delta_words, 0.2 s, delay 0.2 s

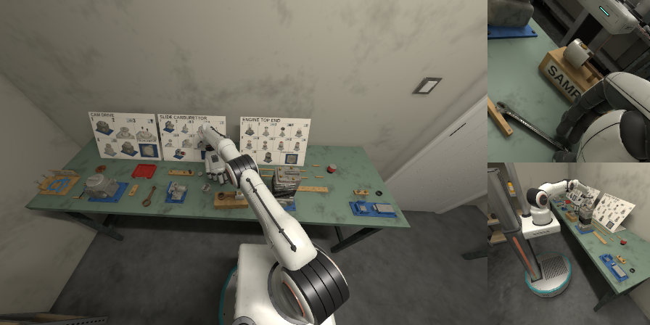R -127 808 557, 2 100 -7, 32 -7 -95, 21, tips 21 46 176, 33 88 178, 9 88 177, -14 57 87, -31 56 80. Base. Head 3 49. Camera 1632, 0 76 65, 100 0 0

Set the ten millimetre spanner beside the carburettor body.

R down 3 near 2 tipaway 5 tipleft 2 open 1t500499500i500500500m500501500r500499505l500500504 B500500500 E501500
